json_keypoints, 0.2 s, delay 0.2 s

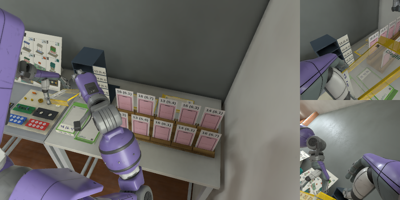R 422 52 342, 42 66 -62, 39 48 79, 23, tips 15 27 124, 24 66 125, 6 66 125, -10 40 66. L 434 198 215, -13 -29 -95, -98 18 8, 90, tips 15 3 125, 21 -103 125, 4 -100 126, -13 -100 122. Base. Camera 12 -379 857, 64 25 -72, 40 -91 5
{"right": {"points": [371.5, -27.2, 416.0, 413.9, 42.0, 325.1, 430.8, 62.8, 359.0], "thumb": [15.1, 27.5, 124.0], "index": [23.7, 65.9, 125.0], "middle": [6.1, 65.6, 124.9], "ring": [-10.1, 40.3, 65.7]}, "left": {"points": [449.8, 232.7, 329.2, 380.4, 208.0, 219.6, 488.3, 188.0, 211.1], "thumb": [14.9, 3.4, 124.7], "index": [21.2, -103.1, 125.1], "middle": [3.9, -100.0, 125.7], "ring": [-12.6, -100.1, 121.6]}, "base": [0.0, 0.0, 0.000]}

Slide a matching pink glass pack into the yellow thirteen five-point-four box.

{"right": {"points": [426.1, -76.5, 381.8, 449.8, -43.0, 266.9, 482.5, -23.2, 287.7], "thumb": [15.2, 27.0, 124.0], "index": [23.7, 66.0, 125.0], "middle": [6.1, 65.7, 125.0]}, "left": {"points": [474.6, 214.1, 251.0, 425.6, 151.0, 149.6, 520.4, 145.3, 151.8], "thumb": [15.4, -37.8, 122.8], "index": [21.0, -81.8, 129.1], "middle": [4.7, -85.7, 125.6], "ring": [-12.3, -90.4, 123.1]}, "base": [0.0, -0.1, 0.000]}
